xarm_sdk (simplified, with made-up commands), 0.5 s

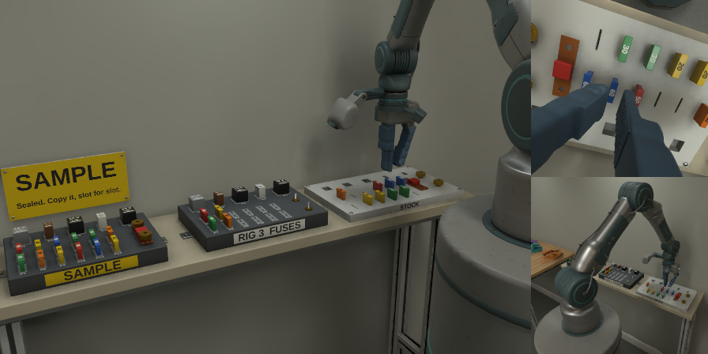R 533 -237 62, 0 1 -100, 18 98 1, 13. Base. Camera -322 745 489, 76 -56 -34, -59 -80 -2
arm.set_servo_cartesian([533.2, -237.1, 61.7, 179.4, -0.1, 169.4])
arm.set_gripper_position(125)
base.move(0.0, 0.0, 0.0)

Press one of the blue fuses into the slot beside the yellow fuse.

arm.set_servo_cartesian([530.3, -273.3, 43.1, 179.7, -0.3, 169.3])
base.move(0.0, -0.1, 0.0)
